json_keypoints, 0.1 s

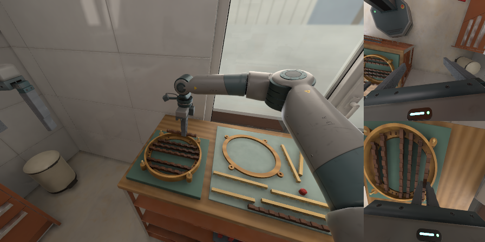R 664 -54 100, -1 0 -100, 94 -34 -1, 11. L 474 426 319, 0 0 -100, 0 100 0, 128. Base. Camera 143 -4 560, 80 -6 -59, -7 -100 0
{"right": {"points": [665.2, -53.3, 220.4, 649.5, -48.6, 100.5, 678.9, -59.2, 100.3]}, "left": {"points": [474.4, 426.3, 439.1, 474.2, 500.3, 319.1, 474.2, 352.3, 319.0]}, "base": [0.0, 0.0, 0.000]}

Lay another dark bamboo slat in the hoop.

{"right": {"points": [667.9, -36.8, 197.1, 658.1, -34.0, 77.1, 677.3, -40.8, 77.1]}, "left": {"points": [474.3, 425.9, 439.2, 474.2, 500.0, 319.3, 474.2, 352.0, 319.1]}, "base": [-0.2, -0.2, 0.000]}
